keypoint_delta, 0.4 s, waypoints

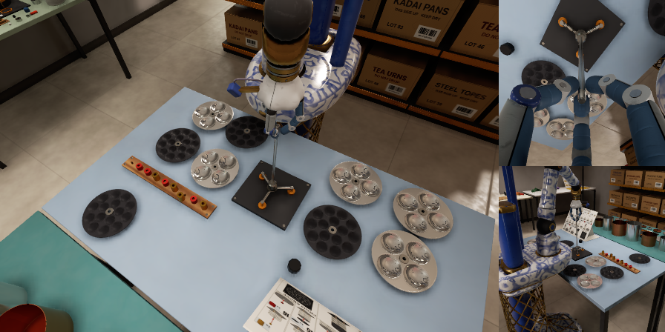R 51 437 411, 0 100 1, 48 -1 88, 10, tips 0 -12 147, 11 7 147, -12 7 146. Base. Camera 1515, -2 82 58, 100 3 0

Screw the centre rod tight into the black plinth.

R500500500497500511504500489t500500500i498499500m506497500 B500500500
